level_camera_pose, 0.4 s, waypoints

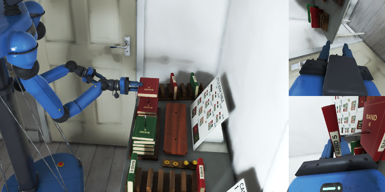R -5 968 1506, 100 0 -8, 0 100 -1, 26. L -261 1051 1692, 80 58 16, -57 81 -12, 43. Base. Camera 1209, 1 57 82, 100 -2 0
R499742627600500492500600499026 L435763673580558516443581488043 B500500500

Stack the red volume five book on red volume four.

R498745627600499492501600499000
